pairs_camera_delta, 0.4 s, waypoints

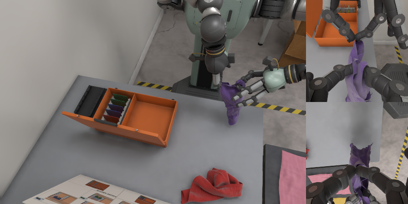R 250 -76 782, 32 60 74, 32 -80 51, 0, tips 0 -11 143, 23 77 145, 0 5 143, -23 87 142. L 320 -64 764, -73 15 67, 34 -77 54, 0, tips 0 10 143, 23 -87 141, 0 -6 144, -23 -77 145. Base. Camera 896, -9 -55 -83

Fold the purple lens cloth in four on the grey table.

R: position x=+13 y=-32 z=+19 rotation rx=-0.4 ry=+1.2 rz=-1.5 thumb thumb_x=+0 thumb_y=+16 thumb_z=-8 index index_x=+0 index_y=+0 index_z=+0 middle middle_x=+0 middle_y=-20 middle_z=-12 ring ring_x=+0 ring_y=+2 ring_z=-2 | L: position x=+12 y=-29 z=+21 rotation rx=-4.1 ry=+5.3 rz=-1.0 thumb thumb_x=+0 thumb_y=-17 thumb_z=-9 index index_x=+0 index_y=-2 index_z=-1 middle middle_x=+0 middle_y=+24 middle_z=-14 ring ring_x=+0 ring_y=+0 ring_z=+0 | base forward=+0 left=+0 turn_left=+0.0
